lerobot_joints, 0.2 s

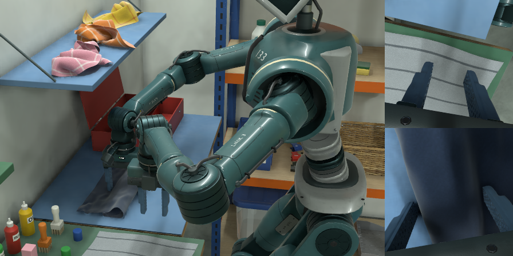R joints 74 3 -96 68 -103 78 -23, 478 38 14, 0 0 -100, 100 1 0, 84. L joints 62 64 -75 128 -107 89 -27, 343 241 92, 1 0 -100, -100 0 -1, 41. Torso joints 384. Base. Camera 58 1268 799, 17 -89 -42, -98 -19 0
{"right_j1.pos": 73.5, "right_j2.pos": 2.9, "right_j3.pos": -95.7, "right_j4.pos": 67.9, "right_j5.pos": -103.0, "right_j6.pos": 77.8, "right_j7.pos": -23.4, "right_grip.pos": 76, "left_j1.pos": 61.7, "left_j2.pos": 63.9, "left_j3.pos": -75.2, "left_j4.pos": 128.3, "left_j5.pos": -106.6, "left_j6.pos": 88.9, "left_j7.pos": -27.0, "left_grip.pos": 37, "t1.pos": 384.5, "forward.pos": 0.0, "left.pos": 0.0, "turn_left.pos": 0.0}

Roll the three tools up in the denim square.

{"right_j1.pos": 73.5, "right_j2.pos": 3.0, "right_j3.pos": -95.7, "right_j4.pos": 68.0, "right_j5.pos": -103.0, "right_j6.pos": 77.8, "right_j7.pos": -23.4, "right_grip.pos": 75, "left_j1.pos": 61.7, "left_j2.pos": 63.9, "left_j3.pos": -75.2, "left_j4.pos": 128.3, "left_j5.pos": -106.6, "left_j6.pos": 88.9, "left_j7.pos": -27.0, "left_grip.pos": 37, "t1.pos": 384.5, "forward.pos": -0.1, "left.pos": 0.0, "turn_left.pos": 0.0}
